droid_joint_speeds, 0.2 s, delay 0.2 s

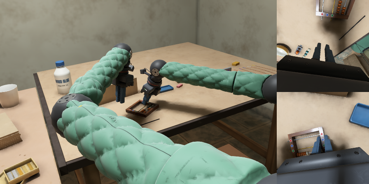R joints 70 17 -66 58 61 -68 6, 1089 -62 19, 38 22 -90, 49 -87 0, 12. L joints 82 16 -78 57 73 -103 -28, 1001 102 108, -7 17 -98, -92 -39 0, 15. Torso joints 590. Camera 19 431 597, 84 -36 -41, -42 -90 -8

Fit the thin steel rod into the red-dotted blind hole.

[0.00, 0.00, 0.00, 0.00, 0.00, 0.00, 0.00, 0.71, 0.00, 0.00, 0.00, 0.01, 0.00, 0.00, 0.00, 0.87, 0.000]
